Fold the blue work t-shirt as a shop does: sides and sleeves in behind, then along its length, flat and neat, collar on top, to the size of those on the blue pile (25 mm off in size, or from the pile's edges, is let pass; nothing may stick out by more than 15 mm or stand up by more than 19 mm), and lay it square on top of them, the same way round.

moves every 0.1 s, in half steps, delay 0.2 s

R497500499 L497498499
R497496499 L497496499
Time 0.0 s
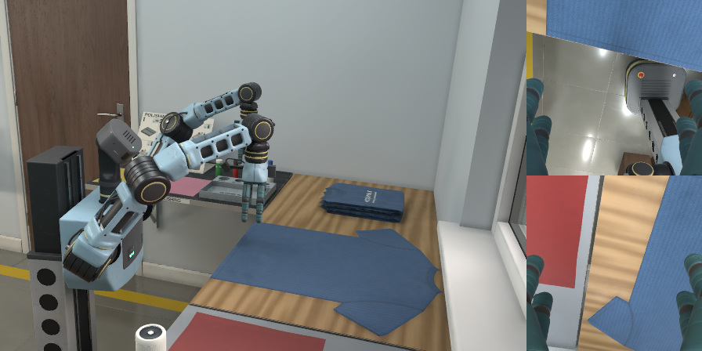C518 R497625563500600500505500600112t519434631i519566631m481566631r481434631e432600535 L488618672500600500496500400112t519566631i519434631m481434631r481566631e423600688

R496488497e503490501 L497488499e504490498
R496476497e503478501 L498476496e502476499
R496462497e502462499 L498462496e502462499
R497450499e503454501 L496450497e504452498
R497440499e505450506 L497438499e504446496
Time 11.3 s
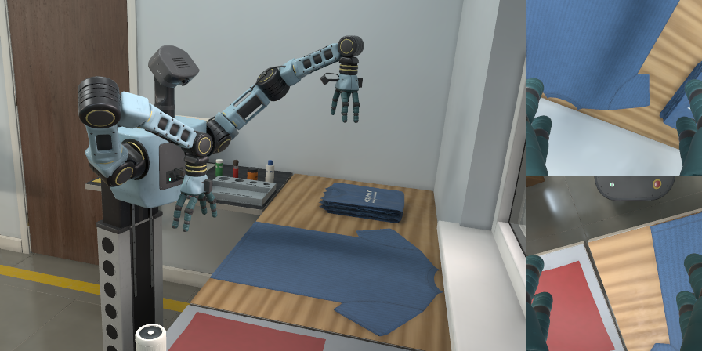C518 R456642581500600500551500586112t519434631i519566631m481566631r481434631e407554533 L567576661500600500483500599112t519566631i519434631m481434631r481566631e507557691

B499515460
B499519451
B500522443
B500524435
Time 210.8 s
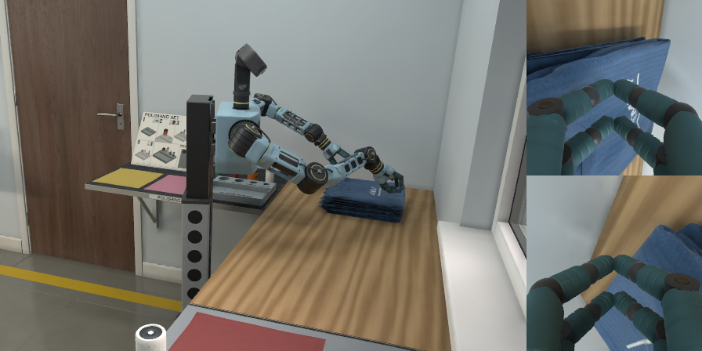C518 R641662740573564525440577479000t518493630i519506630m481506630r481493630e545637674 L599663810575563479561423483000t519506630i519493631m481493630r481507630e493603855

R460492473504500494500 L447502515491500469500e411552496
R459494472504500494500 L449502515491502469500e406570487
R459494472504498494500t500499500i500500499m500500499r500501499 L458500510494502474500e419568482
R460494473503498492500t500493500i500507500m500507500r500494500 L471500504495502480500e446554482
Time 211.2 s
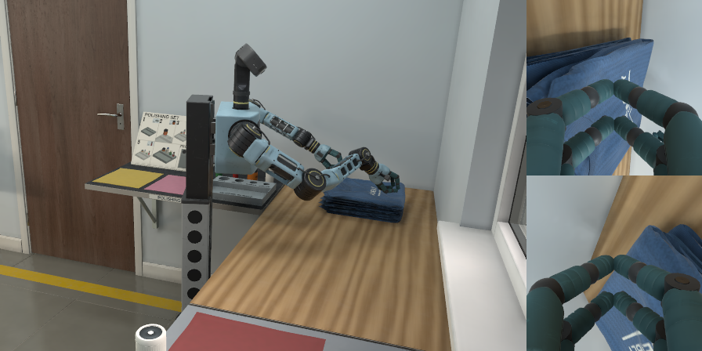C518 R636661737575561527443579479000t518493630i519506630m481506630r481493630e543641667 L591663813584548477547412487000t519506630i519493630m481493630r481507630e479610856

R460496473503498492500t500489501i500511501m500511501r500490501 L490498498
R460498473504500494500t500490501i500511501m500510501 L510498493
R458498474504498494500t500492501i500509501m500509501r500492501 L534494487
R459500476504498494500t500493500i500508500m500508500r500492500 L554492484
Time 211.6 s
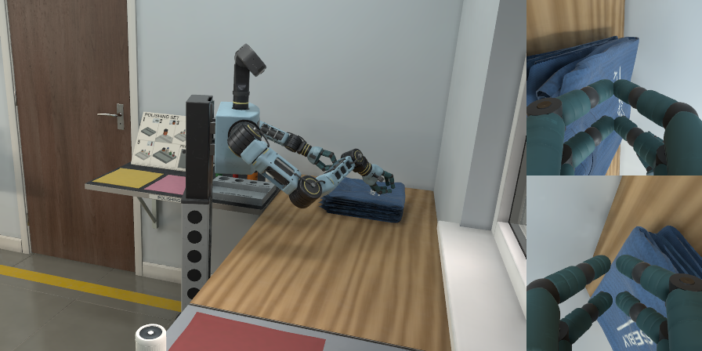C518 R629660733577557528446582480007t518487630i519511630m481511631r481489631e539646660 L586663814590536475535407490000t519506630i519493630m481493630r481507630e468619854

R462500479502498495500t500496500i500505500r500494500 L565490483e572504506
R468500480502500495500m500503500r500497500 L568490484502498499500
R470500481502500495500t500497500i500504500m500504500r500496500 L570492483
R466502481502500495500i500503500 L579492478
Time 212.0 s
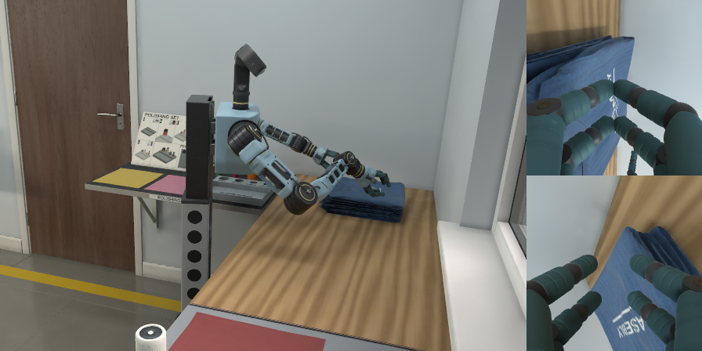C518 R623660729579554530450584481027t518478631i519521631m481521631r481479631e535649653 L593662812590536474534407491000t519506630i519493630m481493630r481507630e476620854

R461502477502498495500t500495500i500505500m500505500r500495500 L589492473e581554475
R459504476504498494500m500504500r500496500 L597492466501500502500
R458504474504498494500t500496500i500504500m500505500r500495500 L598494464500500504500
R456506475503498492500t500496500i500504500m500505500r500495500 L596494465501496506500
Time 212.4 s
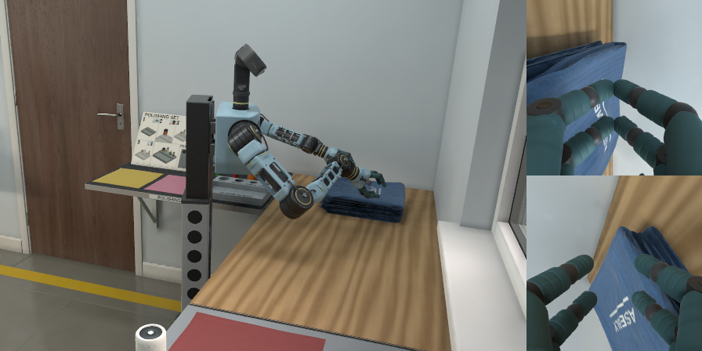C518 R618660727580551530452586482032t518476631i519524631m481524631r481476631e531651648 L605661810590535475534406491000t519506630i519493630m481493630r481507630e488626852

R456506475503498492500t500496500i500504500m500505500 L591496467502494508500m500503498r500497498
R455506478503500492500t500495500i500505500m500505500r500495500 L586498470501490511500
R457508477504500494500t500496500i500505500m500504500r500496500e461514471 L581500470503488514500t500498500
R455510478504500494500t500494500i500506500m500506500r500494500 L576502473502488517500
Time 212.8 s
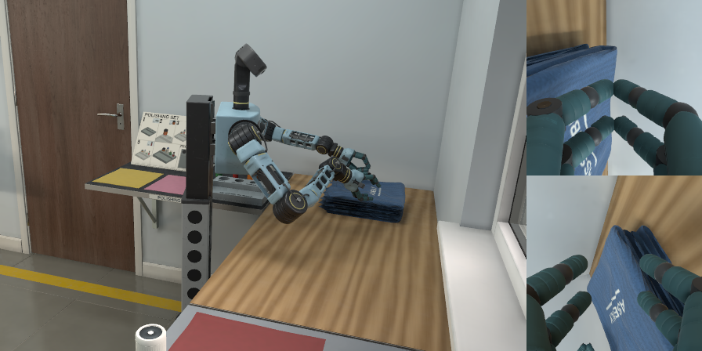C518 R610661722582547532456588483043t518470631i519529631m481530631r481470631e525653641 L623661804590538477537408491000t519506630i519493630m481493630r481507630e503633846

R455510478504498494500t500496500 L571504473502486517500
R454510476503498492500t500494500i500507500m500507500r500493500 L566506476502486517500i500504499
R455512478503498492500i500505500m500505500 L563508477502486517500
R455514478503498492500t500494500i500507500m500507500r500493500 L559510479502486517500t500498499
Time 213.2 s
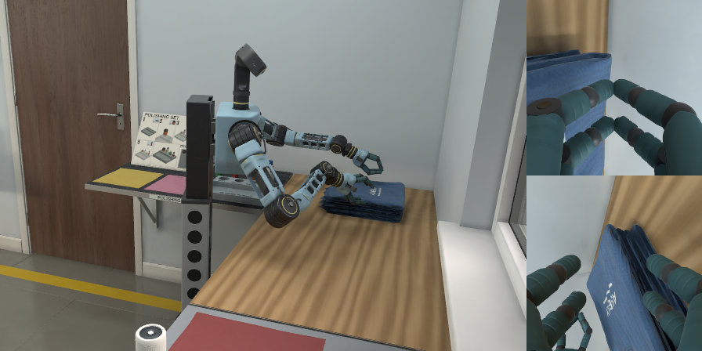C518 R603663719584543533460590484054t518464631i519535631m481535631r481465631e518655636 L637661799587546483545411492000t519506630i519493630m481494630r481507630e517636836

R455514478504498494500 L554514482502486517500
R455514478504500494500t500494500i500507500m500507500r500493500 L549516482502486517500
R456516480504500494500i500505500 L543518483502486517500
R460516482502500495500t500494500i500507500m500506500r500493500 L538520483502488517500
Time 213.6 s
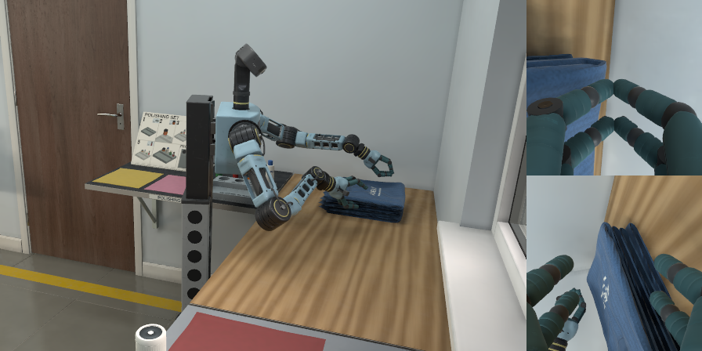C518 R596665715585539535464592485067t518458631i519541631m481542631r481459632e511655630 L648663796584554490554416495000t519506630i519493630m481494630r481507630e529635826

R466512486502498495500t500495500m500505500 L533524486501488515500
R475508490t500493500i500507500m500507500r500493500 L529526487501492511500
R483506493 L524528490501494506500
R489504496501500497500t500494500i500506500m500507500r500494500 L521530492
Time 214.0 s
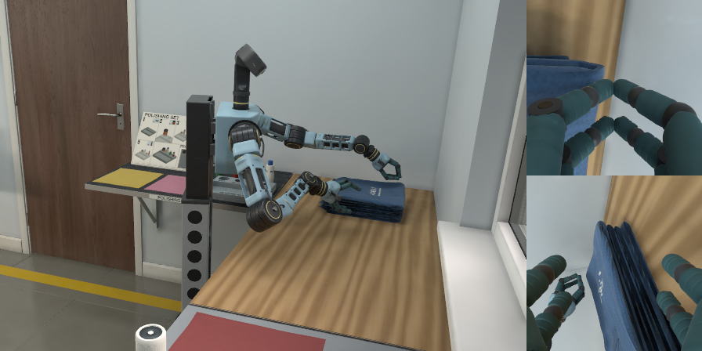C518 R589667712587535535467594487080t518452631i519548631m481548631r481452632e504655626 L655666794579562497562421498000t519506630i519493630m481494630r481507630e537631815

Rt500495500i500505500r500495500 L517530494
Rt500494500i500506500m500506500r500494500 L511530495
Rt500495500i500506500m500505500r500494500 L507532496t500495498i500508497m500508497r500492497
Rt500494500i500506500m500506500r500494500 L502530499t500486493i500521488m500521489r500479489
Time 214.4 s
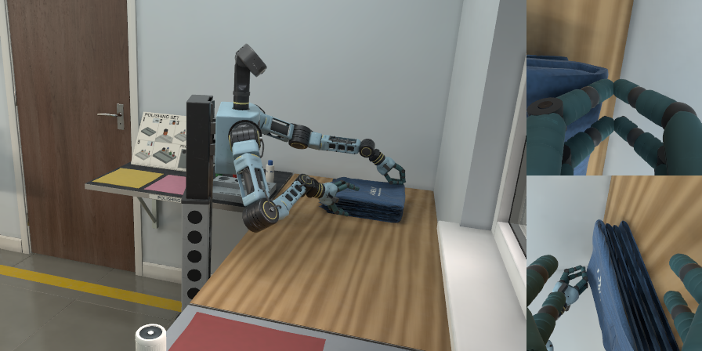C518 R587668711587534536469594487093t518445631i519554631m481555632r481446632e501654625 L660671792577564499564423499000t519506630i519493630m481494630r481507630e542629806

Rt500495500i500505500m500505500r500495500 L499524498t500478487i500532478m500531479r500469479
Rt500495500i500506500m500506500r500494500 L497518499t500478486i500532477m500532477r500468477
L496512500i500532477
hold
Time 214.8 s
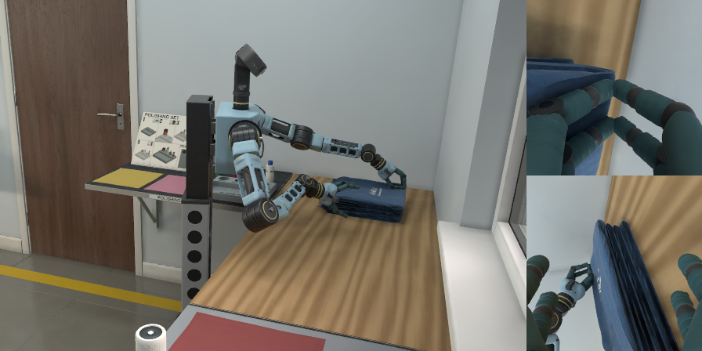C518 R587668711587534536469594487107t518438631i519561631m481561632r481439632e501654625 L661676792577564499564423499000t519504630i519494630m481495630r481505630e543629800

Lt500479487r500468478
Lt500478487i500533477m500532478r500467478
hold
Lr500467477
Lm500532477
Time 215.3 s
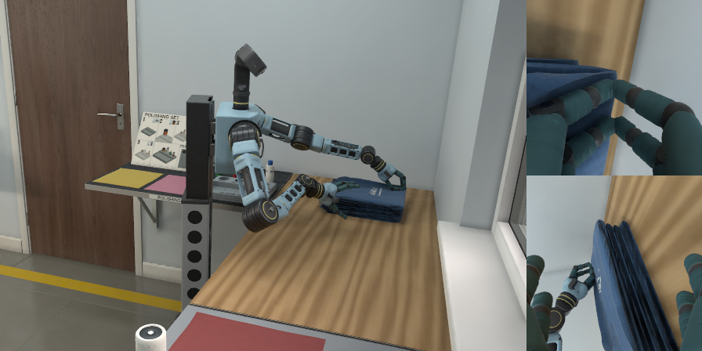C518 R587668711587534536469594487112t518435631i519566631m481566631r481434632e501654625 L661678792577564499564423499000t519504630i519494630m481496630r481505630e543629799

hold
hold
R499500503
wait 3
L496494500
L496490500
L494480501
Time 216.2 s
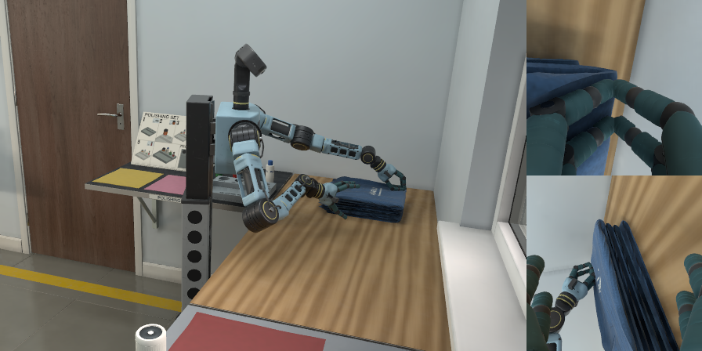C518 R587668711587534536469594487112t518435631i519566631m481566631r481434632e501655625 L661678792577564499564423499000t519504630i519494630m481495630r481505630e543629799

L492470502
L487462505500502500500
L480458505
L471460510501506502500
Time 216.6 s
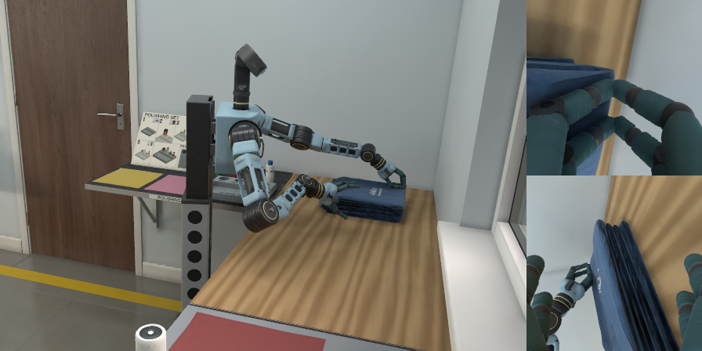C518 R587668711587534536469594487112t518435631i519566631m481566631r481434632e501655625 L661675792577564499564423499000t519504630i519494630m481495630r481505630e543629801

L465462511499512503500
L458468515499516503500
L452472515499516503500i500532476r500468476
L444480517500518504500t500484491i500525484m500525484r500475484
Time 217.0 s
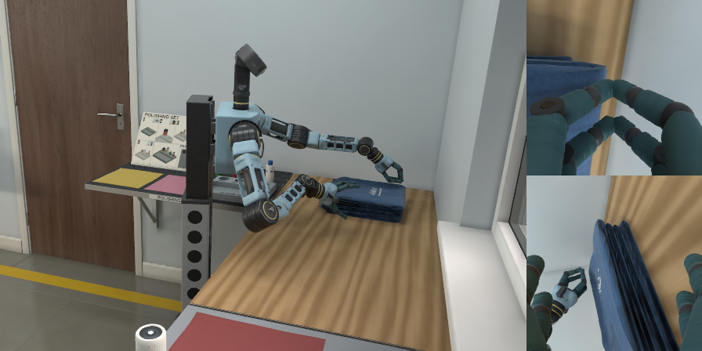C518 R587668712587534536469594487112t518435631i519566631m481566631r481434632e501655625 L656668793576565496565424496000t519504630i519494630m481495630r481505630e540630810

L437484521500518504500t500491495i500516491m500516491r500484491
L429492523500518504500t500497498i500506496m500506496r500494496
L424496523500518504500t500501500i500502499m500501499r500499499
L426502522501518502500i500501498r500499498
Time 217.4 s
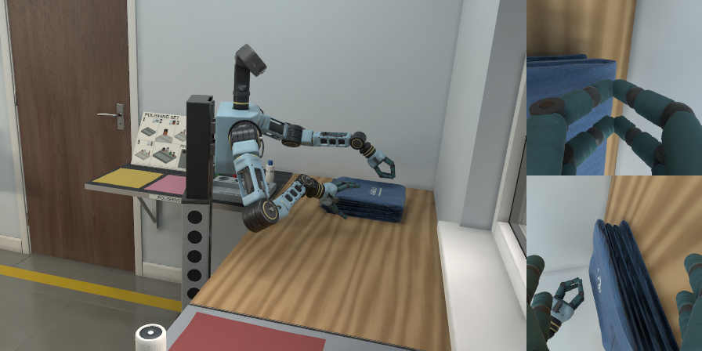C518 R587668712587534536469594487112t518435631i519566631m481566631r481434632e501655625 L647665796574566489566425490000t519504630i519494630m481495630r481505631e533631821

L432504521501516502500i500502499
L446506516499512503500t500499499
L463504512499508503500
L479502506r500497499
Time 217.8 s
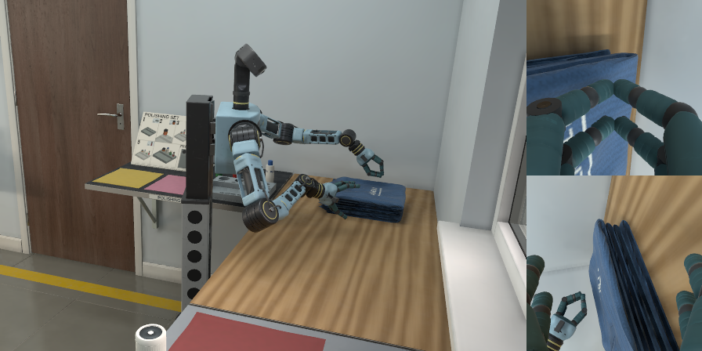C518 R587668712587534536469594487112t518435631i519566631m481566631r481434632e501655625 L635666800572567483565426483000t519506630i519492630m481494630r481507630e524632833

hold
L496500500500502500500t500498500i500503499
hold
hold
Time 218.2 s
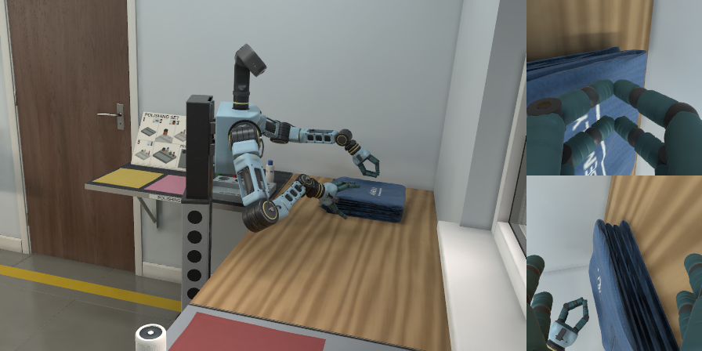C518 R587668712587534536469594487112t518435631i519566631m481566631r481434632e501655625 L632666801571568480566427482000t519506630i519493630m481494630r481507630e520632836

Lt500498499
L496498500
L489496501
L479496504
L468494507r500496499
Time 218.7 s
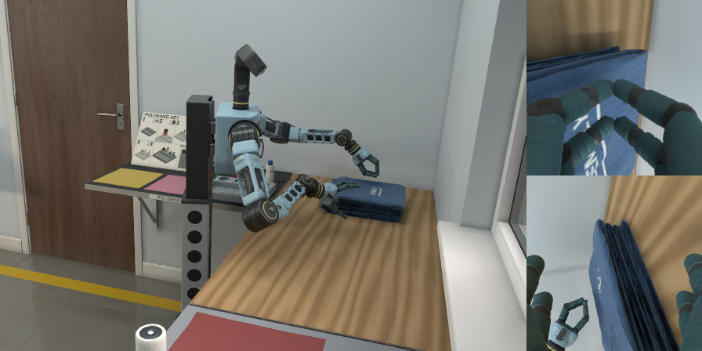C518 R587668712587534536469594487112t518435631i519566631m481566631r481434632e501655625 L632666802571568480565427482000t519506630i519492630m481494630r481507630e520632836

L455496509
L445496515
L438498515499500498500
L436502515
